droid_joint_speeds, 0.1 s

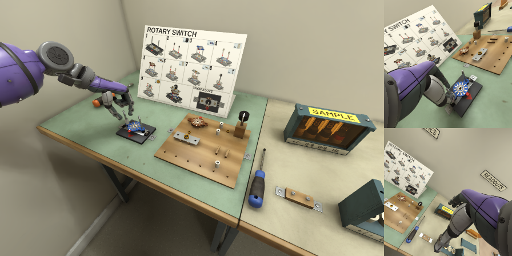R joints 158 28 -65 99 -86 115 -108, 415 -64 424, 0 0 -100, 100 0 0, 96, tips 15 -12 123, 21 106 124, 4 106 125, -13 107 122. L joints 86 87 -57 91 113 -58 -26, 481 426 62, -7 -15 -99, -90 43 0, 10, tips 15 -30 124, 15 -65 126, 6 -44 73, -10 -40 66. Torso joints 366. Base. Head 25 42. Camera 181 35 394, 67 31 -67, 42 -91 0

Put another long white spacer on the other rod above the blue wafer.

[0.00, 0.00, 0.00, -0.01, -0.01, 0.00, -0.01, 0.00, 0.000, 0.000, 0.000, 0.000, 0.000, 0.000, 0.000, 0.000, 0.000, 0.000, 0.000, 0.000, 0.28, -0.17, 0.29, 0.07, -0.28, -0.46, 0.46, 0.90, 0.000, 0.000, 0.000, 0.000, 0.000, 0.000, 0.000, 0.000, 0.000, 0.000, 0.000, 0.000, 0.000, 0.000, 0.000, 0.00, 0.00, 0.00]
